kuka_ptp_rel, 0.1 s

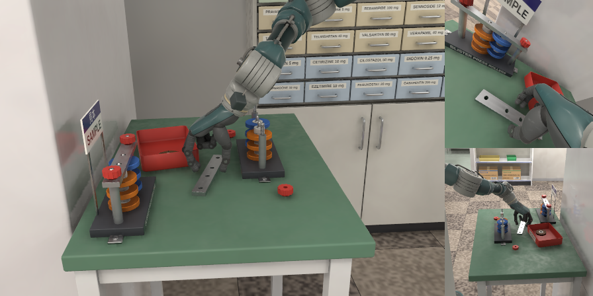R joints 67 10 -102 75 31 -67 93, 591 70 24, -1 -1 -100, 99 -12 -1, 44, tips 15 17 125, 23 76 125, 6 76 125, -10 40 66, -21 39 60. Torso joints 825. Camera 451 920 406, 12 -92 -37, -99 -12 -3

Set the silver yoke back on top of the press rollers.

PTP_REL {A1 -0.29, A2 -0.04, A3 -0.11, A4 -0.40, A5 -0.21, A6 0.68, A7 -0.33}
GRIP(33.4)
SET_thumb({thumb_x 0.0, thumb_y 3.1, thumb_z 0.0})
SET_index({index_x 0.0, index_y -2.5, index_z 0.0})
SET_middle({middle_x 0.0, middle_y -2.6, middle_z 0.0})
